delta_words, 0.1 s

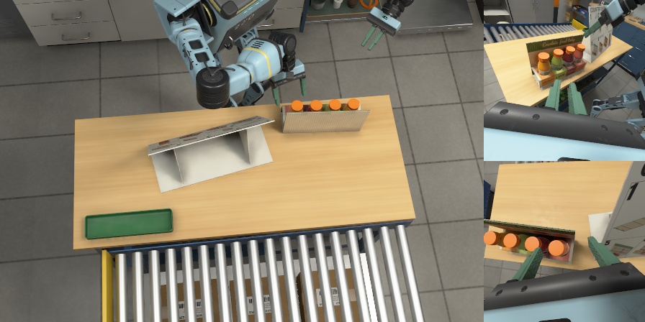R 195 1690 899, 20 86 -48, -92 0 -38, 88. L 473 1678 1102, -55 46 -70, -78 3 62, 16. Base. Camera 1897, 2 93 37, 100 -2 0

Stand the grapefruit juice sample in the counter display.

R left 28 up 22 near 1 open 1 L left 1 B500500500
